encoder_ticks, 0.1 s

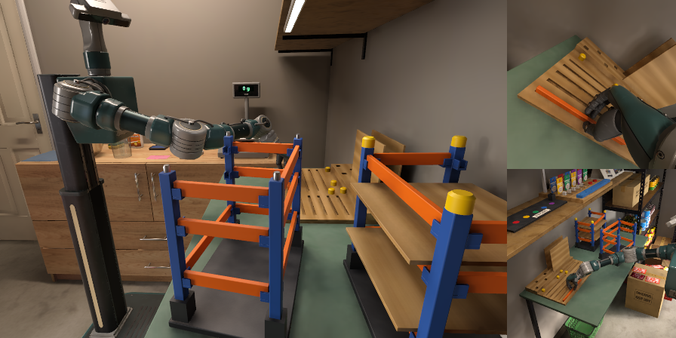R joints 71 3 -78 61 35 -69 61, 693 100 32, 2 -1 -100, 100 1 2, 13, tips 15 33 124, 23 61 126, 6 61 126, -10 40 66, -21 39 59. Torso joints 740. Base. Camera 630 -951 400, -7 95 -31, 100 6 -2
2852,2087,1161,2738,2444,1263,2744,13,15,33,124,23,61,126,6,61,126,-10,40,66,-21,39,59,740,0,0,2048

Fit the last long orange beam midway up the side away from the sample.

2848,2087,1160,2735,2441,1268,2745,13,15,33,124,23,61,126,6,61,126,-10,40,66,-21,39,59,740,0,0,2048
